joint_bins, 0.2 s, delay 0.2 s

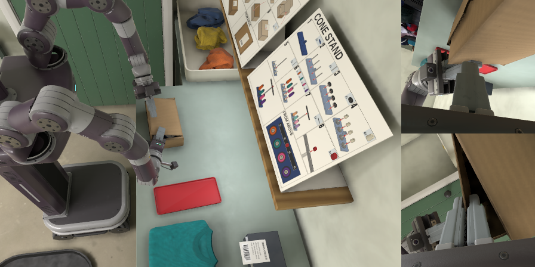R joints 11 57 53 64 -86 -79 -68, 448 -44 91, 27 95 -18, -31 -9 -95, 7. L joints -4 27 46 94 -84 -42 23, 424 13 136, 17 -68 -71, 95 31 -8, 0. Torso joints 757. Base. Camera 441 -700 1075, 14 53 -83, 99 -15 7

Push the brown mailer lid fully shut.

128 127 128 129 128 129 129 60 127 132 130 124 133 128 124 1 128 128 128 128
